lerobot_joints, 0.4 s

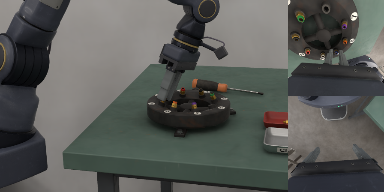R joints -31 26 21 75 -21 97 52, 377 11 295, 0 0 -100, 0 100 0, 110. L joints 23 17 -56 97 8 76 133, 166 519 64, -12 -36 -93, 54 -81 24, 20. Torso joints 466. Camera 1119 -15 408, -85 43 -30, 45 89 -2
{"right_j1.pos": -31.2, "right_j2.pos": 25.7, "right_j3.pos": 21.4, "right_j4.pos": 74.7, "right_j5.pos": -21.5, "right_j6.pos": 97.2, "right_j7.pos": 52.1, "right_grip.pos": 100, "left_j1.pos": 23.4, "left_j2.pos": 17.4, "left_j3.pos": -55.9, "left_j4.pos": 97.1, "left_j5.pos": 7.9, "left_j6.pos": 75.6, "left_j7.pos": 132.6, "left_grip.pos": 18, "t1.pos": 466.4}

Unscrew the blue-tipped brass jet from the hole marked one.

{"right_j1.pos": -31.2, "right_j2.pos": 25.7, "right_j3.pos": 21.3, "right_j4.pos": 74.7, "right_j5.pos": -21.4, "right_j6.pos": 97.2, "right_j7.pos": 52.1, "right_grip.pos": 100, "left_j1.pos": 26.7, "left_j2.pos": 16.3, "left_j3.pos": -51.0, "left_j4.pos": 97.0, "left_j5.pos": 6.0, "left_j6.pos": 75.3, "left_j7.pos": 111.7, "left_grip.pos": 18, "t1.pos": 466.4}
